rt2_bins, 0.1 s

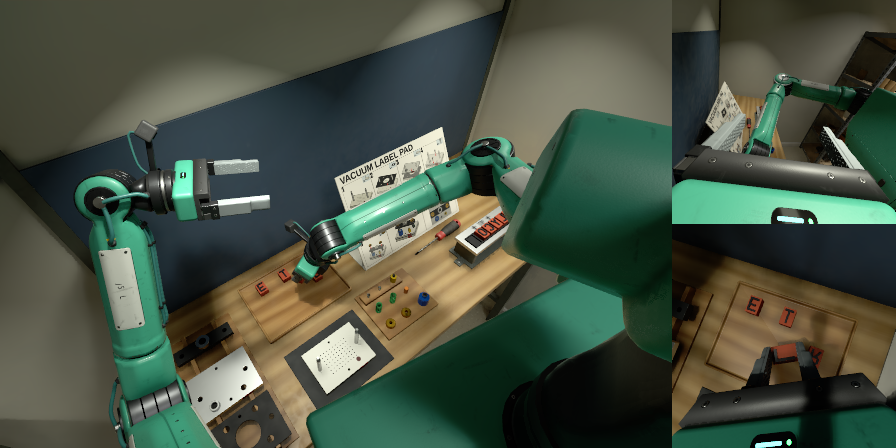R 603 43 937, 35 30 -89, 66 -75 0, 35. L 518 107 1343, -13 -98 -16, -98 11 14, 110. Camera 78 161 1696, 62 -27 -73, -43 -90 -2

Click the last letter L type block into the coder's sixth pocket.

0 124 111 140 128 128 136 209 128 128 128 128 128 128 0
